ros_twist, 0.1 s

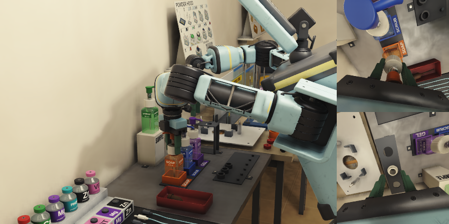R 573 -299 954, -1 0 -100, 1 100 0, 42. L 531 42 912, -1 -1 -100, -84 54 0, 43. Base. Camera -62 1424 1491, 39 -88 -28, -92 -40 -2

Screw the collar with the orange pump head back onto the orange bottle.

right_twist: {linear: {x: 0.000, y: 0.000, z: 0.000}, angular: {x: 0.00, y: 0.00, z: 0.00}}
right_gripper: {position: 0.042}
left_twist: {linear: {x: 0.003, y: 0.000, z: 0.008}, angular: {x: 0.01, y: 0.01, z: -2.11}}
left_gripper: {position: 0.037}
cmd_vel: {linear: {x: 0.000, y: 0.000}, angular: {z: 0.00}}
